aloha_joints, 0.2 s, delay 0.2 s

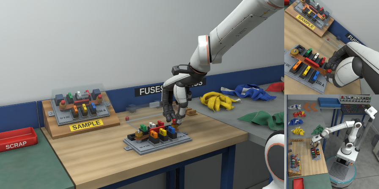R joints 64 -9 130 12 25 -31, 319 -418 73, 2 -2 -100, 60 -80 3, 18, tips 21 46 177, 34 85 178, 9 86 178, -14 57 91, -30 55 81. Torso joints 402. Base. Camera 310 536 415, 12 -96 -26, -99 -12 -2
[1.112, -0.158, 2.269, 0.201, 0.442, -0.548, 0.13, 0.021, 0.046, 0.177, 0.034, 0.085, 0.178, 0.009, 0.086, 0.178, -0.014, 0.057, 0.091, -0.030, 0.055, 0.081, 0.402, 0.000, 0.000, 0.000]

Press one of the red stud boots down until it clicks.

[1.114, -0.166, 2.251, 0.177, 0.482, -0.540, 0.13, 0.021, 0.047, 0.177, 0.034, 0.085, 0.178, 0.009, 0.086, 0.178, -0.014, 0.057, 0.094, -0.030, 0.055, 0.084, 0.402, 0.000, 0.000, 0.000]
